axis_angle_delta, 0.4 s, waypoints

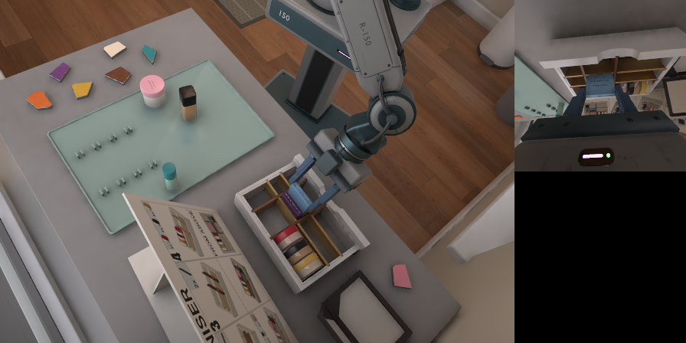R 564 262 95, 49 -15 -86, 31 95 1, 55. Camera 904 291 721, -44 -18 -88, -60 78 14

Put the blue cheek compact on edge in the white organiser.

position: 0.0 0.0 -1.1; rotation: 0.15 -0.59 0.79 0.1; gripper: 4.5
